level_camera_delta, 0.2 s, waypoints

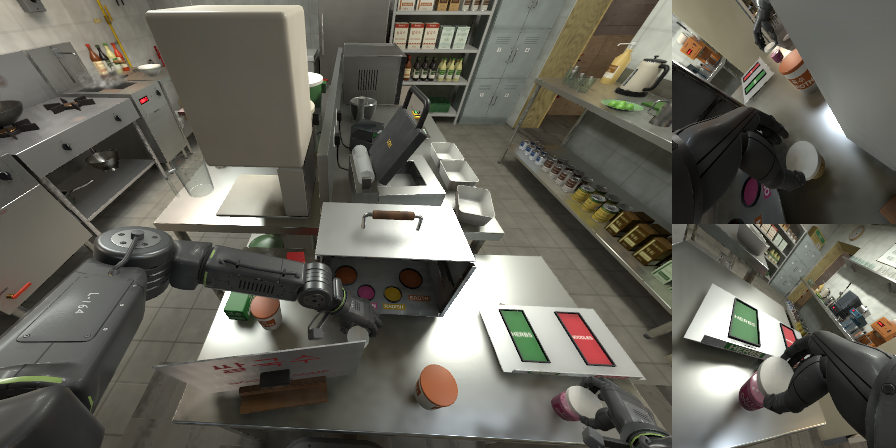R 501 596 95, 11 98 17, 54 -21 82, 49, tips 12 9 105, 17 72 105, 3 71 105, -10 66 102, -23 68 92. L 53 593 238, 0 100 0, -100 0 6, 50, tips 13 -8 105, 18 -70 106, 3 -70 106, -11 -70 102, -23 -72 92. Base. Camera 671, 0 70 72, 100 0 0

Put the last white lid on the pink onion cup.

R500505499500500500485t501518498i500489499m500494499r500501500l500500500 L500500500500500500501t500500500i500500500m500500500r500499500l500500500 B500500500
